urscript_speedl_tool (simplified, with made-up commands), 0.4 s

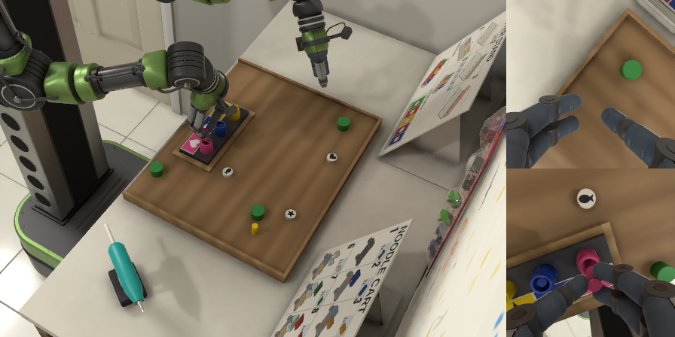R -71 1093 939, -8 99 -7, -69 -10 -71, 2, tips 0 -10 146, 12 11 147, -12 8 147. L 201 1067 1091, 26 97 2, 8 0 -100, 19, tips 0 19 146, 12 -18 147, -12 -18 146. Base. Camera 1201, 3 80 60, 100 -3 0

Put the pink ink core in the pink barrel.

right: speedl(in_tool([0.001, -0.009, 0.045, 0.06, 0.03, 0.00]), a=5)
right: rq_move(255)
right: set_thumb([0.000, 0.000, 0.000])
right: set_index([0.000, 0.000, 0.000])
right: set_middle([0.000, 0.000, 0.000])
left: speedl(in_tool([0.000, 0.000, 0.000, 0.00, 0.00, 0.00]), a=5)
left: rq_move(215)
left: set_thumb([0.000, 0.000, 0.000])
left: set_index([0.000, 0.000, 0.000])
left: set_middle([0.000, 0.000, 0.000])
set_base([0.000, 0.000, 0.000])
